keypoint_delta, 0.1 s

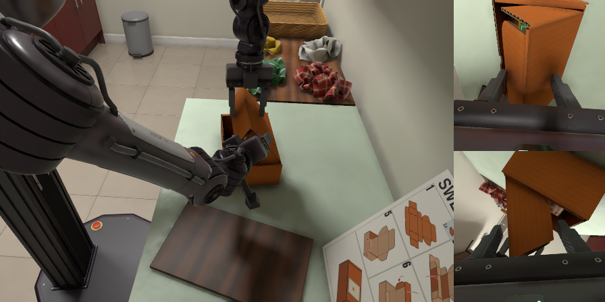R 64 512 571, 30 45 84, -80 60 -3, 84. L 60 491 686, 0 98 -21, 100 1 5, 66. Base. Camera 641, 1 68 74, 100 -1 0

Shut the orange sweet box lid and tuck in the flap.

R496492485499501501499502498 L501500500496500501505501501 B500500500
